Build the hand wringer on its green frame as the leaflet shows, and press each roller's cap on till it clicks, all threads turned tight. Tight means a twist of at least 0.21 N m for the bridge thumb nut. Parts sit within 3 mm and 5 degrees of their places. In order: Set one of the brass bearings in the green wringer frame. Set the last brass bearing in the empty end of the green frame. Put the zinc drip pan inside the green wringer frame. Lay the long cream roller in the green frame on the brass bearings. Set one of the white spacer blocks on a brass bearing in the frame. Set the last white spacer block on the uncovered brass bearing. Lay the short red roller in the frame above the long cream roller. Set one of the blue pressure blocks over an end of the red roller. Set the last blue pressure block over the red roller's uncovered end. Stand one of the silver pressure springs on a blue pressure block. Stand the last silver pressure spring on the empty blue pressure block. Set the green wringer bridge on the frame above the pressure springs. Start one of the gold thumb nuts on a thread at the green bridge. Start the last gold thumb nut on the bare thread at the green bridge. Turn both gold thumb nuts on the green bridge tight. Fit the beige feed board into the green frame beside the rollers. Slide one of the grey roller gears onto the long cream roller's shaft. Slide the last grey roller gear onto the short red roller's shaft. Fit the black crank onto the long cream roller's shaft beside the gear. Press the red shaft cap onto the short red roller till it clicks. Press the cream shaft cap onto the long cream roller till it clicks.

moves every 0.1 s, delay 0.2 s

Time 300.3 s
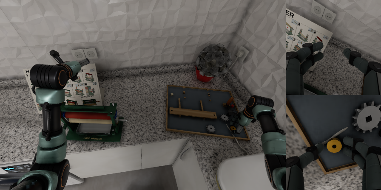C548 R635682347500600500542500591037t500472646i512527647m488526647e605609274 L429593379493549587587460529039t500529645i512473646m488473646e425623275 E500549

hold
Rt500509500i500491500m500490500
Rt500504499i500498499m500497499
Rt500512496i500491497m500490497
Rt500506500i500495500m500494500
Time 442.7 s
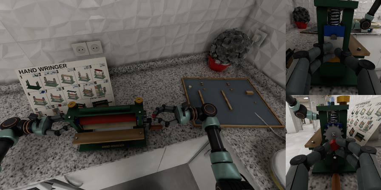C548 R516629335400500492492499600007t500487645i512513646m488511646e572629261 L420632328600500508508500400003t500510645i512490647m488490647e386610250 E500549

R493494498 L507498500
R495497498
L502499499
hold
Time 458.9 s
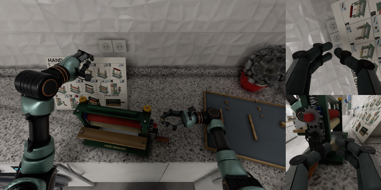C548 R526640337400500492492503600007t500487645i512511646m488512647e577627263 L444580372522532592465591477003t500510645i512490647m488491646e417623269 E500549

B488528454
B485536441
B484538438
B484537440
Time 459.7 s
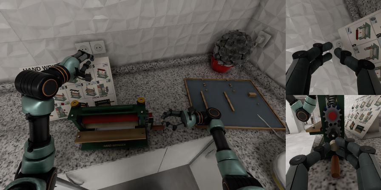C548 R527640337400500492492503600007t500487645i512511646m488512647e579627265 L444580372522532592465591477003t500510645i512490647m488491646e419623270 E500549

hold
hold
hold
hold
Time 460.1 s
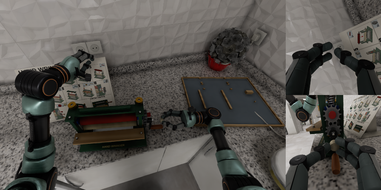C548 R526640336400500492492503600007t500487645i512511646m488512647e577627263 L444580372522532592465591477003t500510645i512490647m488491646e417623269 E500549

hold
hold
hold
hold
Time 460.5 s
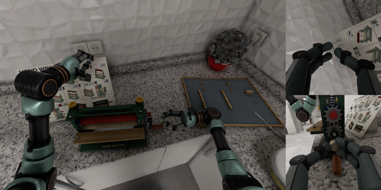C548 R526640337400500492492503600007t500487645i512511646m488512647e578627263 L444580372522532592465591477003t500510645i512490647m488491646e418623269 E500549

L500500498
R497499499 L498504498496501497500
R494499499501499500500 L495511498491503494500
R491499499 L492521497484507490500
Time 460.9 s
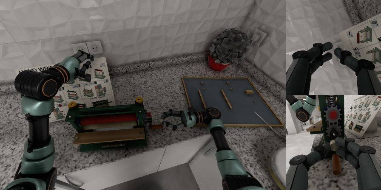C548 R525640337400500491491503600007t500487645i512511646m488512647e577627263 L443582372523535591467591474003t500510645i512490647m488491646e416623269 E500549

R490499498 L488529495478509486500
L484531492474510483500
R498499498 L482531489473510481500
L481530486474510481500
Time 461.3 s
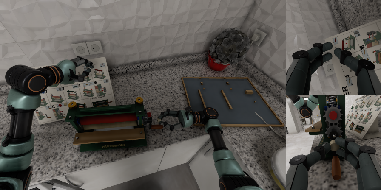C548 R523640336400500491491502600007t500487645i512511646m488512647e575627263 L440593370540552575479585452003t500510645i512490647m488491646e396613267 E500549

L479530483475510480500
L478528481476510479500
L477528478477509478500
L477527475479508478500
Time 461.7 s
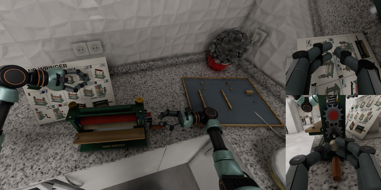C548 R523640336400500491491502600007t500487645i512511646m488512647e575627263 L431606363565560548492567426003t500510645i512490647m488491646e383603263 E500549

L477527472480506477500
L478525470481505477500
L479525467481505477500
L481524465482505477500
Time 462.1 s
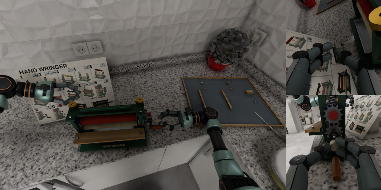C548 R523640336400500491491502600007t500487645i512511646m488512647e575627263 L422617352586545525503543410003t500510645i512490647m488491646e380601258 E500549

L482524463482504476500
L484524461482503477500
L487523462483502478500
L500518469486501482500
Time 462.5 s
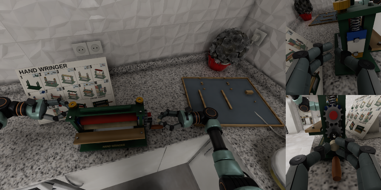C548 R523640336400500491491502600007t500487645i512511646m488512647e576627263 L414626337598518512509517402003t500510645i512490647m488491646e382604255 E500549

L513512479490501487500
L521505489
Rt500516493m500484493 L521501497499501498500
L514499500500500500500
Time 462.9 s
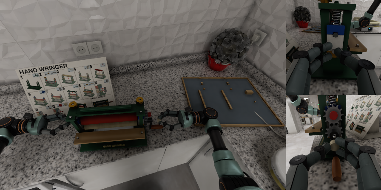C548 R523640336400500491491502600007t500487645i512511646m488512647e576627263 L417632328600500509509500400003t500510645i512490647m488491646e385609251 E500549

hold
hold
hold
hold
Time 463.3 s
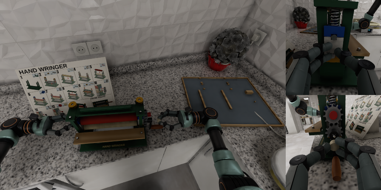C548 R523640336400500491491502600007t500487645i512511646m488512646e575627263 L420632328600500509509500400003t500510645i512490647m488491646e386610250 E500549

hold
R502500499 L502499499
hold
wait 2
R498495499501501499500 L503499500
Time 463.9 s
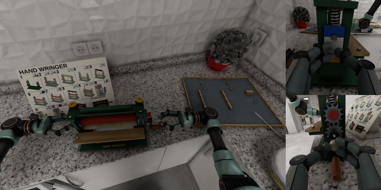C548 R523640336400500491491502600007t500487645i512511646m488511646e576627263 L420632328600500509509500400003t500510645i512490647m488491646e386610250 E500549

R496492499501502498500 L506499500
R493492498501503498500 L507499500
R492494498501502498500 L506499499
R494496498501501499500 L504499499
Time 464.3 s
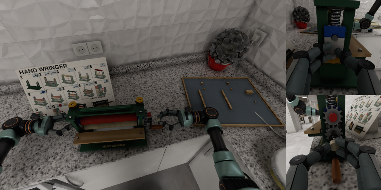C548 R521638336400503494494501600007t500487645i512511646m488511646e575628261 L422632328600500509509500400003t500510645i512490647m488491646e386610250 E500549

R498498499
hold
hold
hold
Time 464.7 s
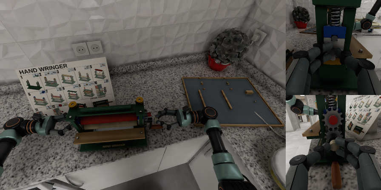C548 R519638336400503494494501600007t500487645i512511646m488511646e574628260 L423632328600500509509500400003t500510645i512490647m488491646e387611249 E500549

R499499499
R496499498
R494499498
R494500498
R495500499
